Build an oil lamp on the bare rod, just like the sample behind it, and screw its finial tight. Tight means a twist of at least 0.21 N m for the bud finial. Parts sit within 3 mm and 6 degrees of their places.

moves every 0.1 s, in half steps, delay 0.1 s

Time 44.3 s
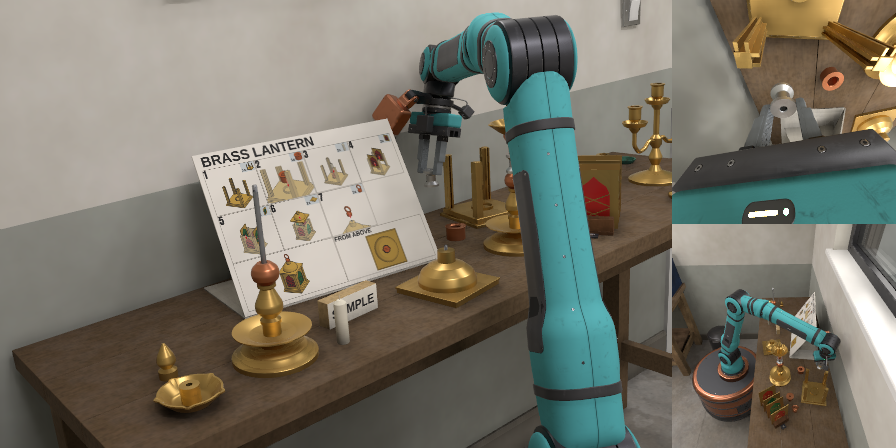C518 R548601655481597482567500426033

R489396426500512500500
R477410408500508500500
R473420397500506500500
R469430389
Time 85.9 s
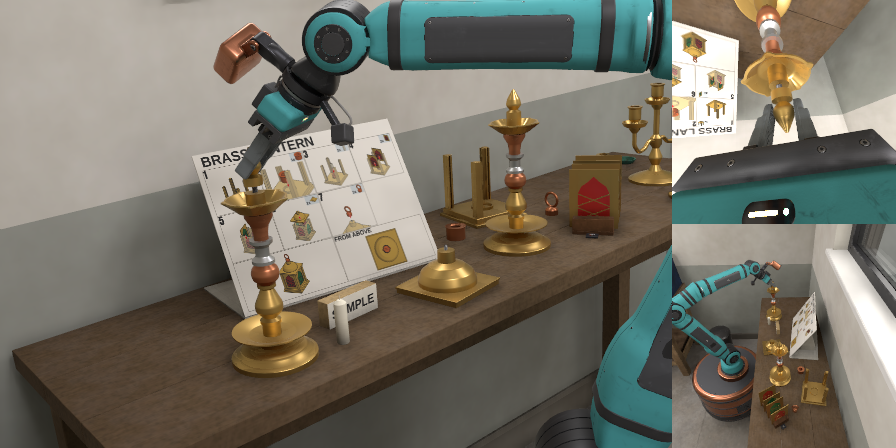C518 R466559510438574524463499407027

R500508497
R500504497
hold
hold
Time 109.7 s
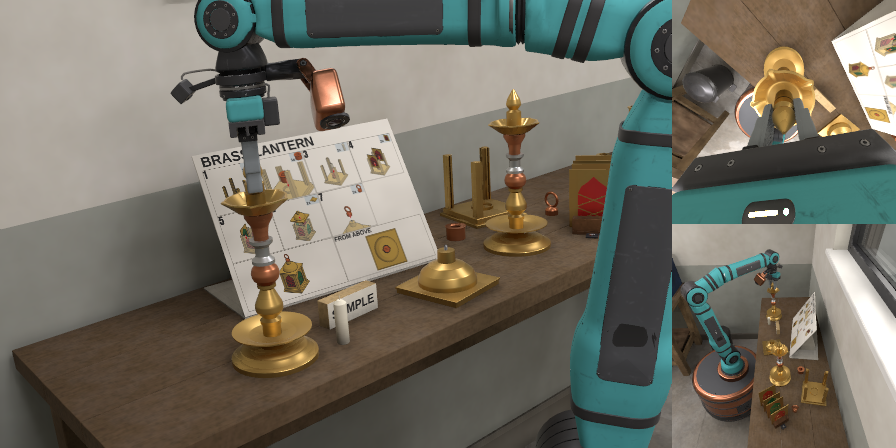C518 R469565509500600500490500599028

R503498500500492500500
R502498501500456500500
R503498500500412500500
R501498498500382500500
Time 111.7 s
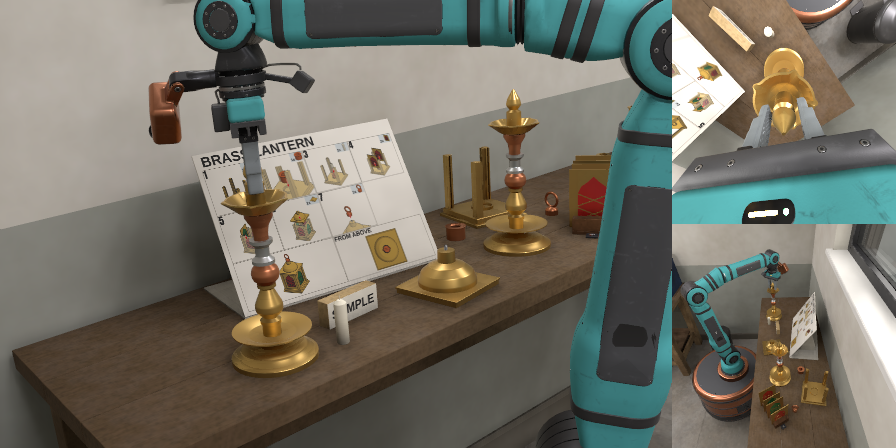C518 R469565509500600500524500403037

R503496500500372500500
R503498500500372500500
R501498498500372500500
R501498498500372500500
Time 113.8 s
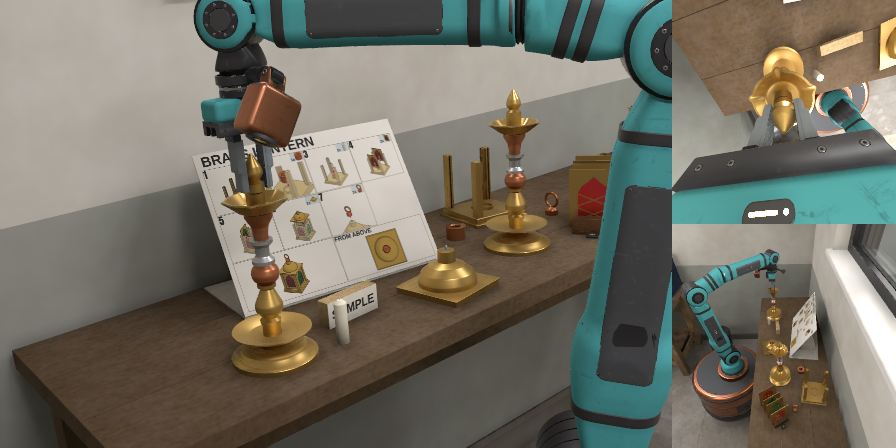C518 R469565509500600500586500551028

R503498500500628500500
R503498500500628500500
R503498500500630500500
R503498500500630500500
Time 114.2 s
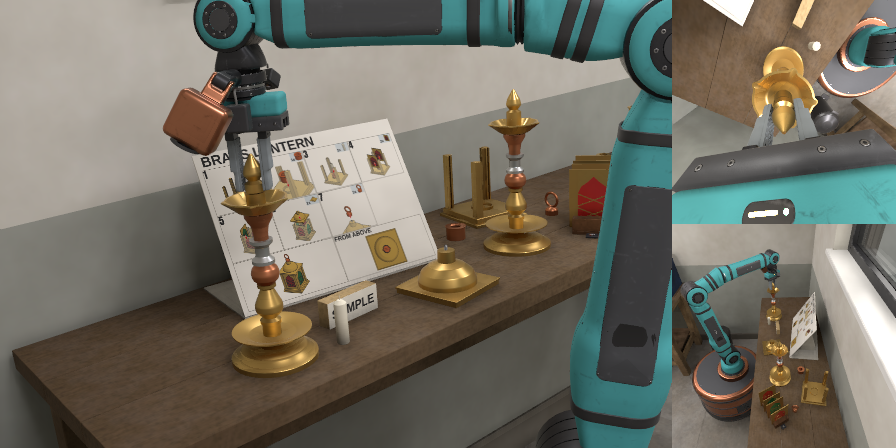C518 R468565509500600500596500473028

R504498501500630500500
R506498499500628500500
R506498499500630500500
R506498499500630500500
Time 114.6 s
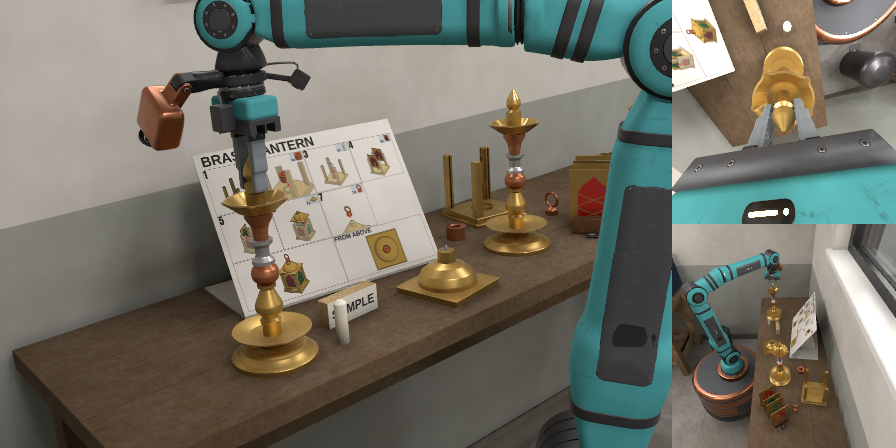C518 R468565509500600500547500412028

R506498499500630500500
R506498499500628500500
R504498498500628500500
R504498498501630498500
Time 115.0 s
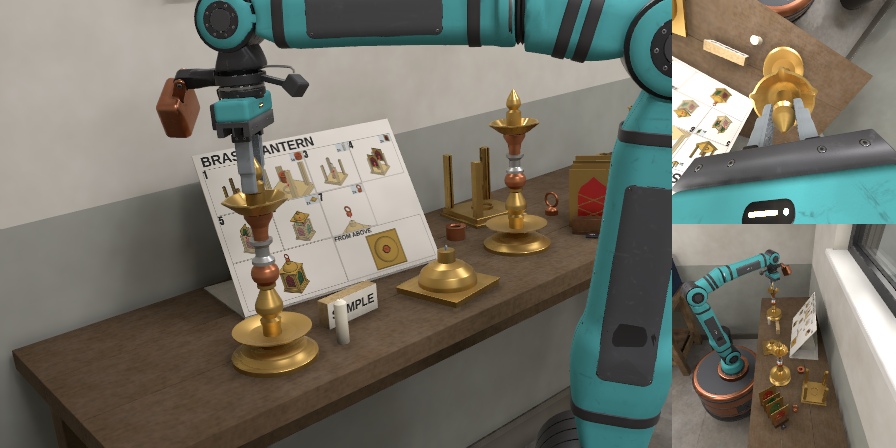C518 R468565509499600500468500405028

R505498496500630500500
R505498496500630500500
R505498496500628500500
R505498496500628500500
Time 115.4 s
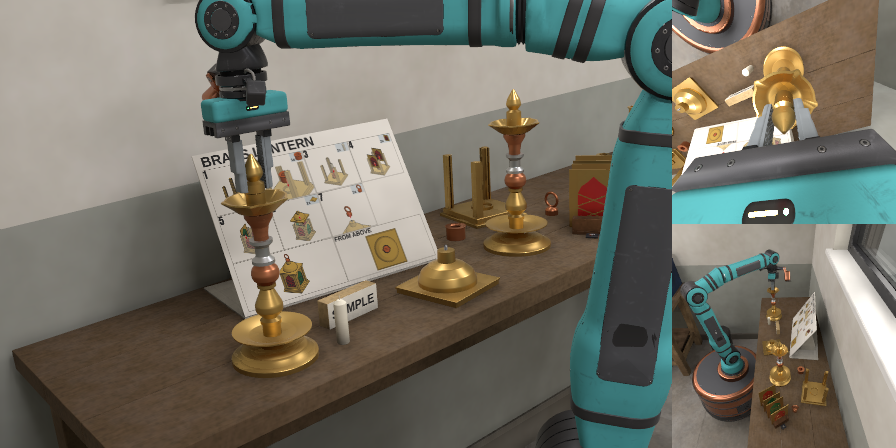C518 R468565509499600500409499458028

R505498496500630500500
R504498498500630500500
R502498497500630500500
R502498497500628500500
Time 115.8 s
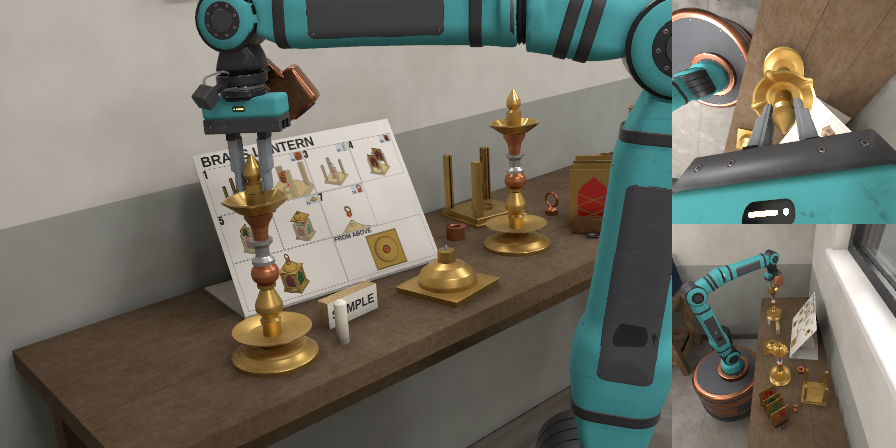C518 R469565509500600500407499537028

R502498497500628500500
R502498497500624500500
R502498497500596500500
R502498497500562500500
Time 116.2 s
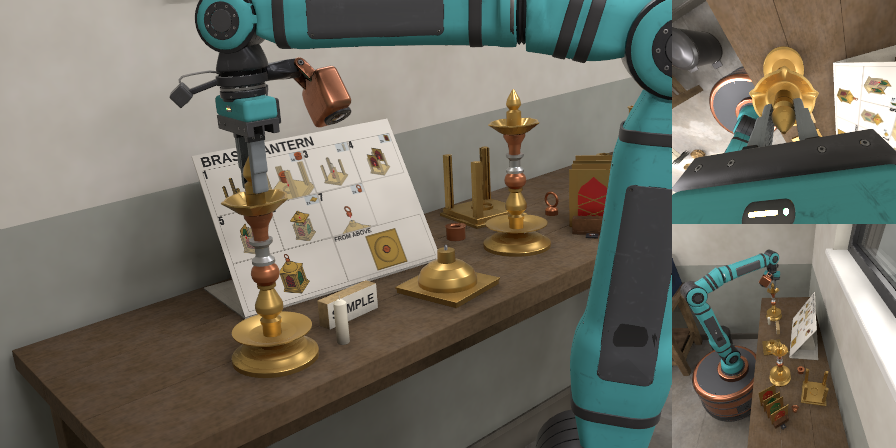C518 R469565509500600501462499592028

R502498497500530500500
hold
hold
hold
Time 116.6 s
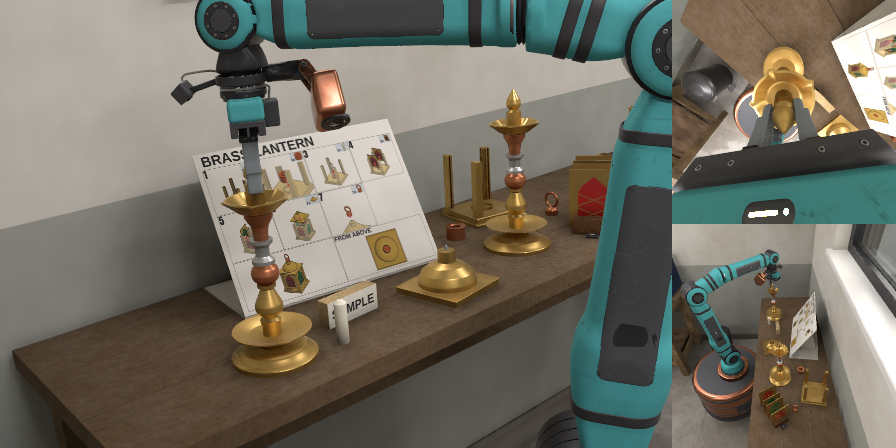C518 R469565509500600501489499599028

R501498498500500500514
R501498498500500500509
hold
hold
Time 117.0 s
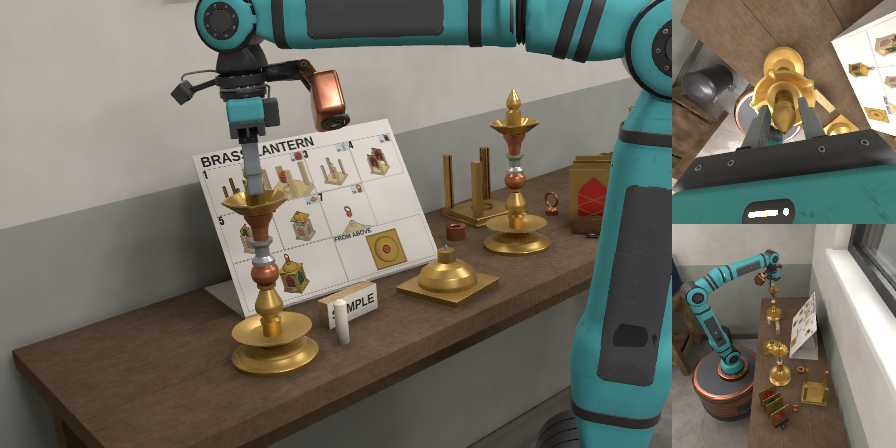C518 R469565509500600501489500599039

R503498500500492500500
R504498498500454500500
R502498497500412500500
R501498498500382500500
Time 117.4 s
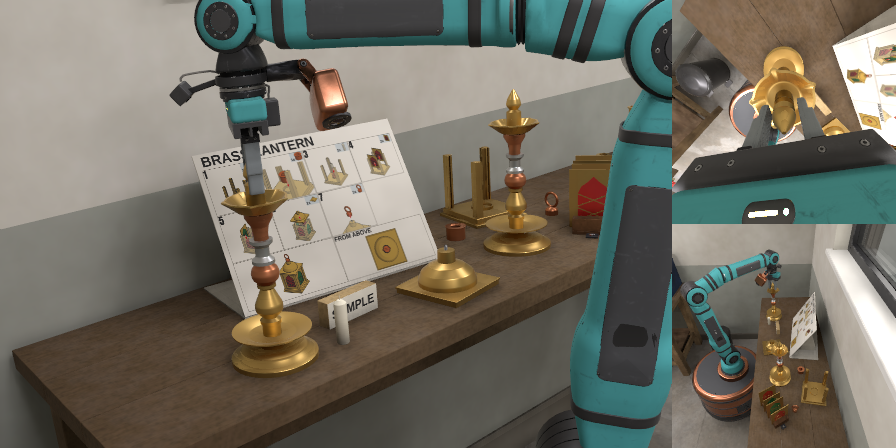C518 R469566509500600500474500597037

R501498498500372500500
R503498500500370500500
R503498500500370500500
R503498500500370500500
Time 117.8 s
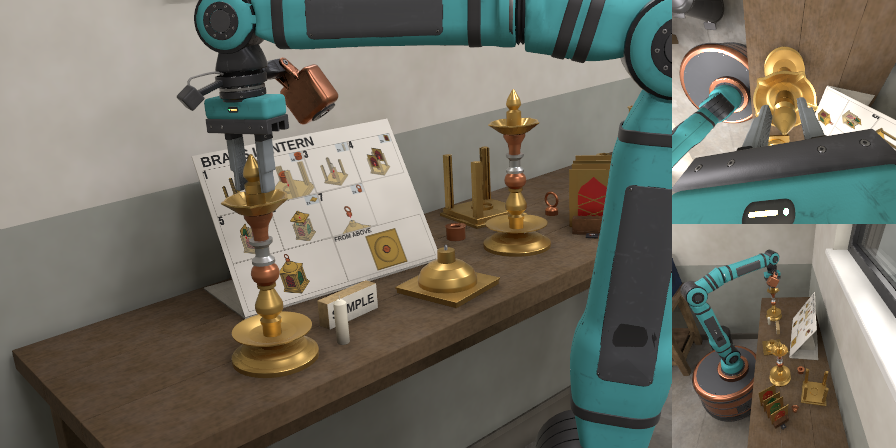C518 R469566509500600500413500549037

R501498498500370500500
R502498497499370502500
R502498497499372502500
R503498500500372503500
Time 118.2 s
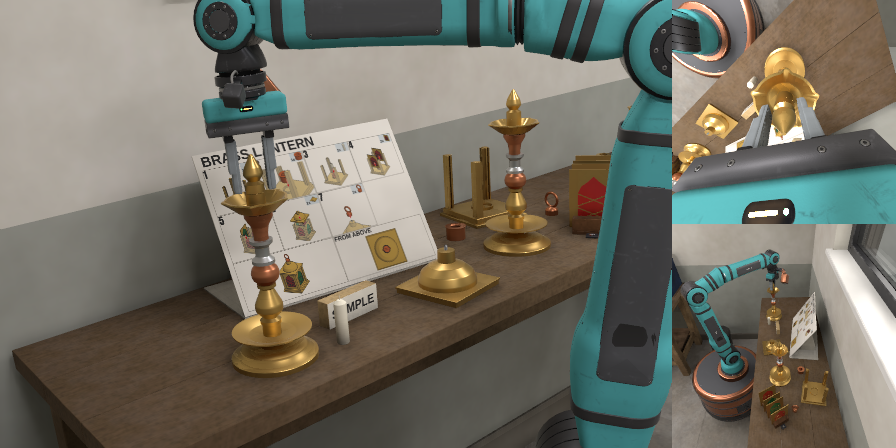C518 R469566509500600500405500469037

R503498500502372501500
R503498500500370500500
R501498498500370500500
R501498498499370502500
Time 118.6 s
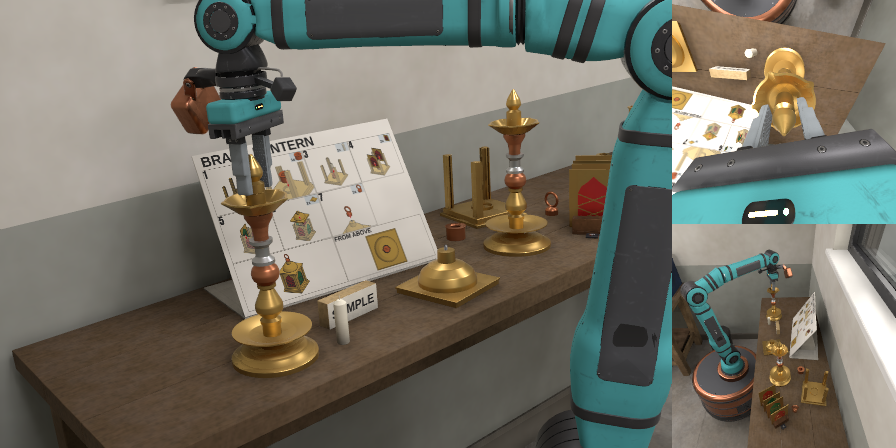C518 R469566509501600500457500410037

R503496500499372502500
R503496500499372502500
R503498500500372500500
R501498498500370500500
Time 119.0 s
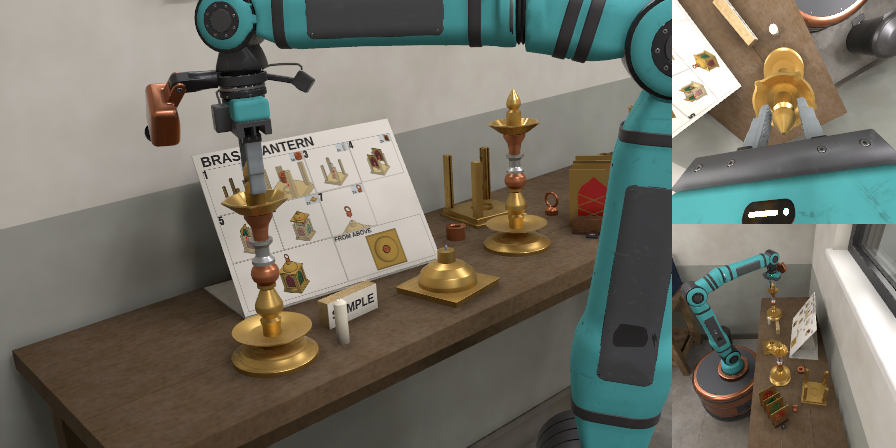C518 R469565509500600500536500407037

R501498498500370500500
R501498498498370499500
R503498500498376499500
R503498500498406499500
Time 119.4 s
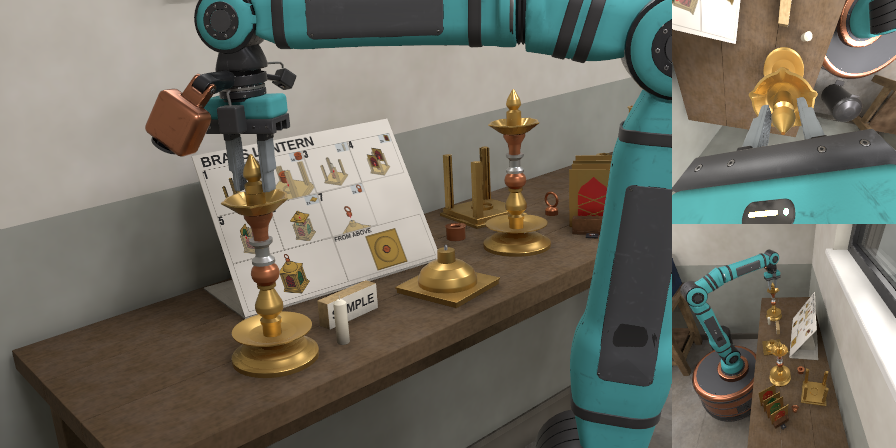C518 R469566509500600500593500463037

R503498500500442500500
R501498498500474500500
hold
hold
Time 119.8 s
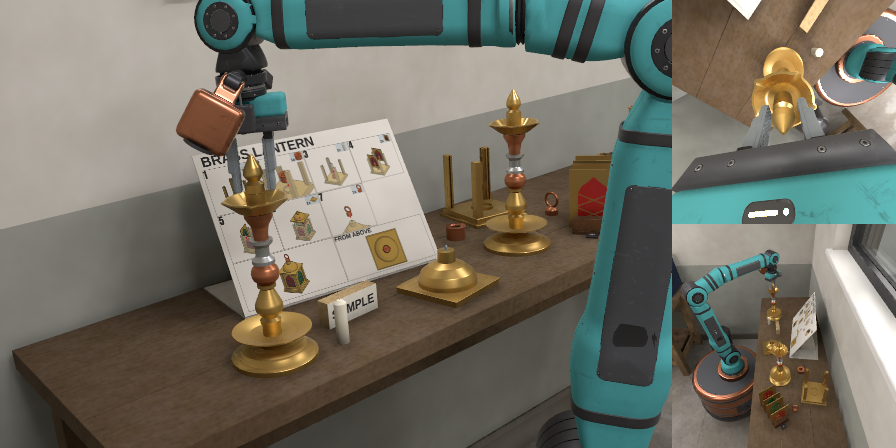C518 R469566509500600500600500499037

R504498498500500500483
hold
hold
hold
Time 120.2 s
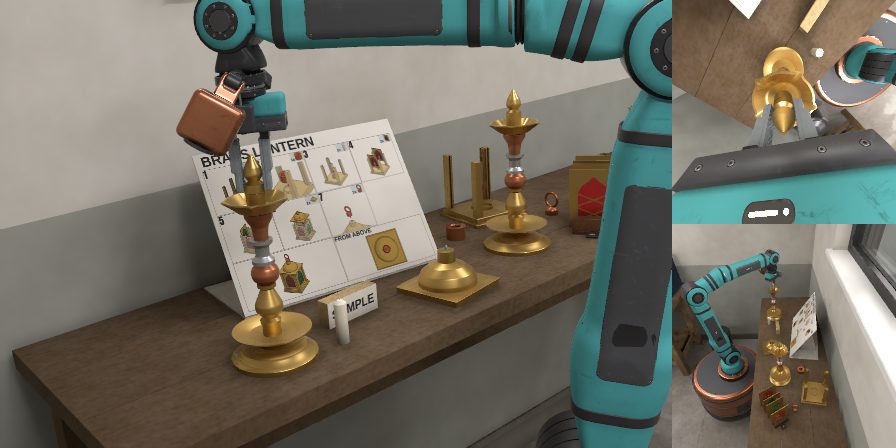C518 R469566509500600500600500499028

R504498498500508500500
R504498498500548500500
R504498498500592500500
R504498498500622500500
R504498498500630500500
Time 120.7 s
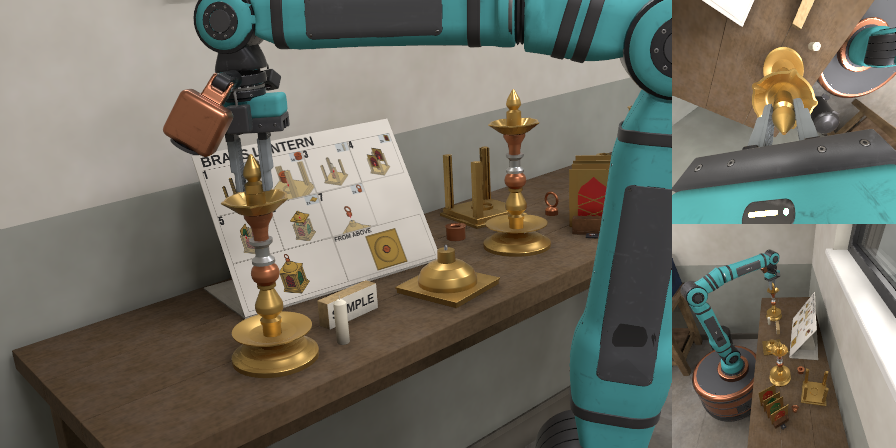C518 R469566509500600500599500483027

R504498498500632500500
R504498498500634500500
R504498498500634500500
R504498498500634500500
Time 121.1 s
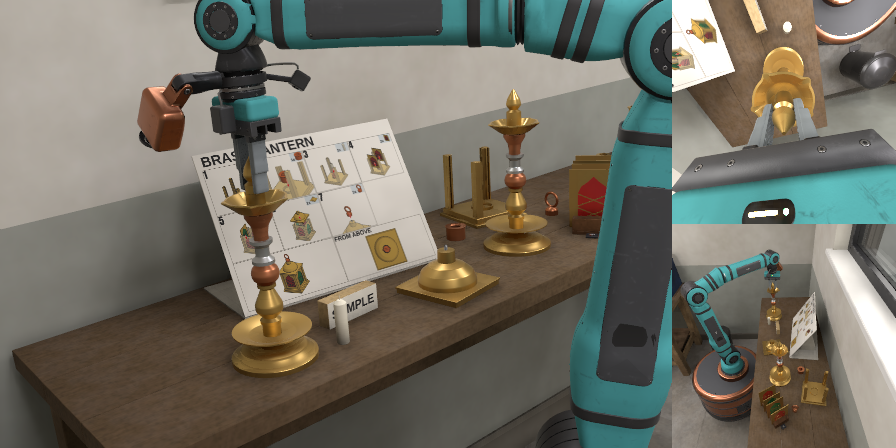C518 R468566509500600500556500417027

R504498498500634500500
R504498498500634500500
R504498498500634500500
R504498498500632500500
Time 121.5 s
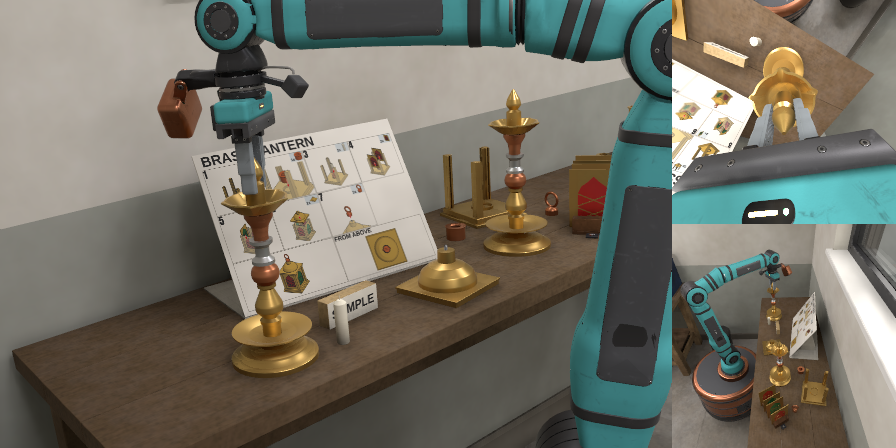C518 R468566509500600500475500403027

R504498498500632500500
R504498498500634500500
R504498498500634500500
R504498498500628500500
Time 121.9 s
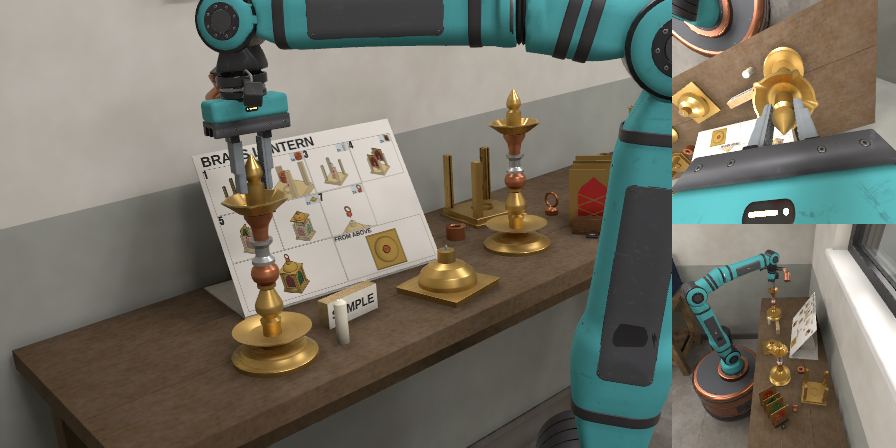C518 R468566509499600500412499453027

R504498498500600500500
R504498498500570500500
R504498498500556500500
R504498498500560500500
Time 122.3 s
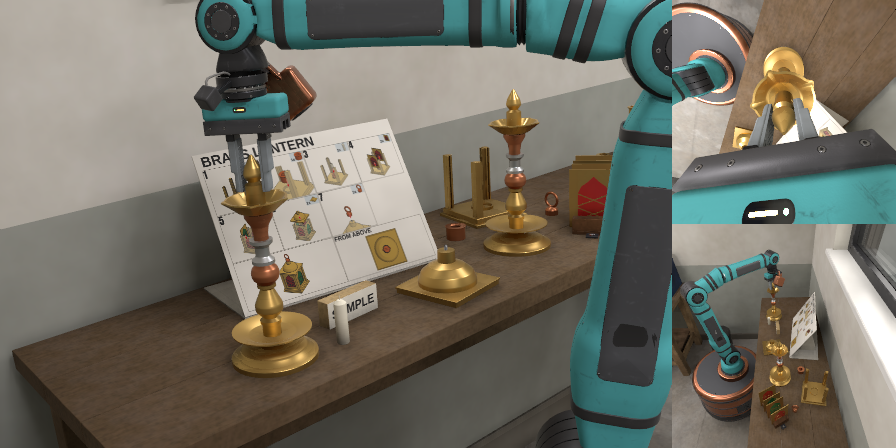C518 R469566509499600500404499527027

R504498498500566500500
R504498498500568500500
R504498498500568500500
R504498498498568499500
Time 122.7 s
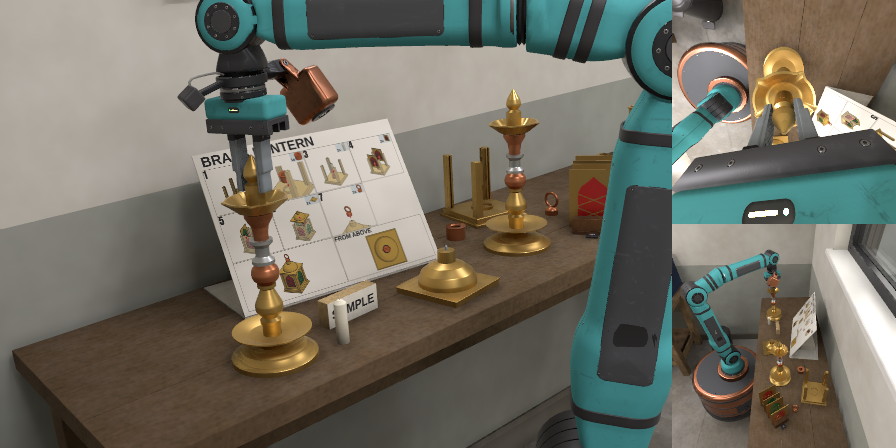C518 R469566509500600500417499556027

R504498498498570499500
R504498498500570500500
R504498498500570500500
R504498498500568500500
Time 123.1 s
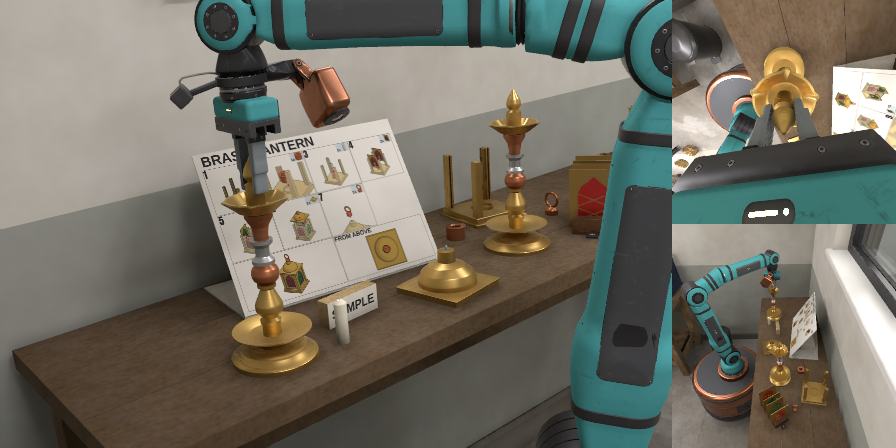C518 R469566509500600500452500588028

R502498497500556500500
R502498497500542500500
R501498498500524500500
hold
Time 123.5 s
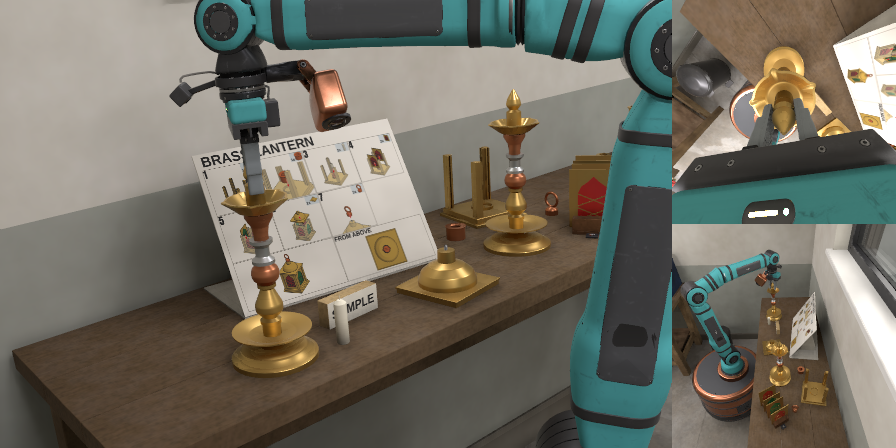C518 R469566509500600500484500599028

R504498498
hold
hold
R504498498500502500533
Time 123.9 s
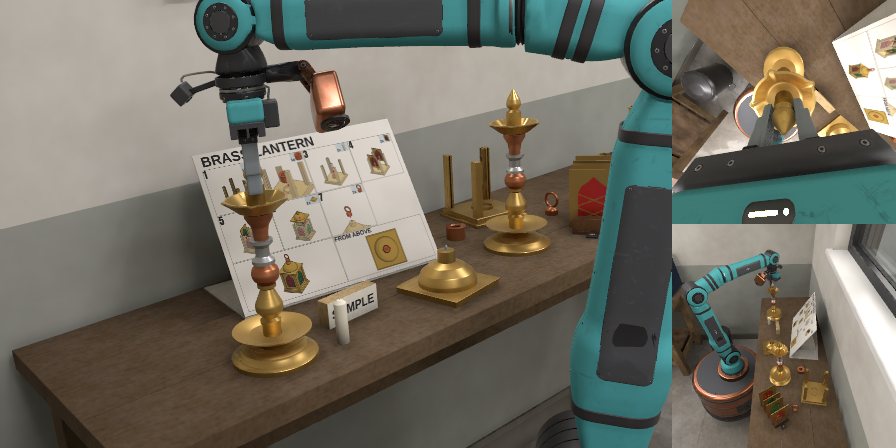C518 R469566509500600500488500599027

hold
hold
hold
R507494500
R519486501
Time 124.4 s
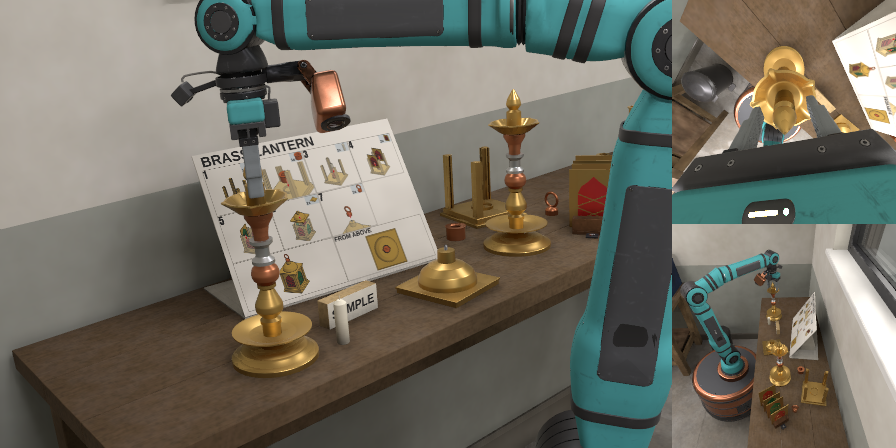C518 R469566509500600500489500599060

R538476502
R556466503
R574458499
R588452494
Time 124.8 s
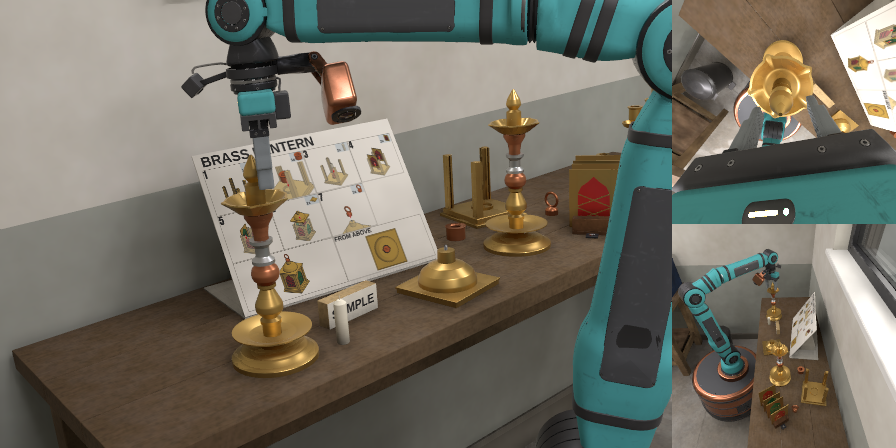C518 R473563509500600500489500599060

R598452484
R601454479
R595458474
R583464476
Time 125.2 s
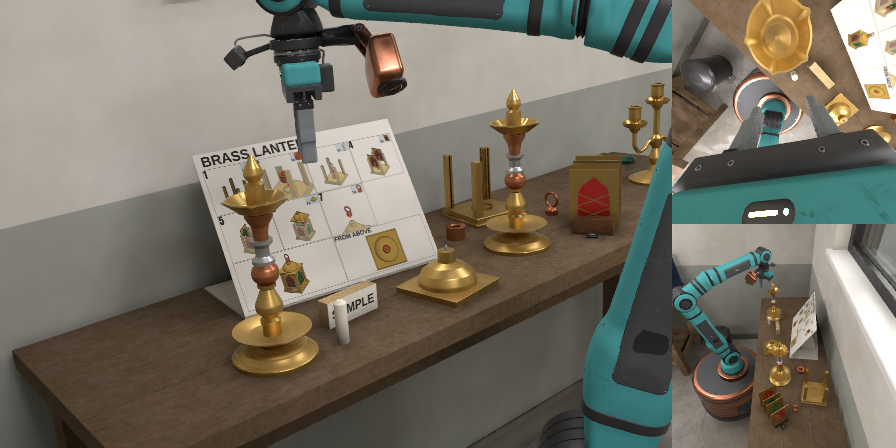C518 R491554507500600500489500599060

R567472479
R549480483
R530486489
R513492495
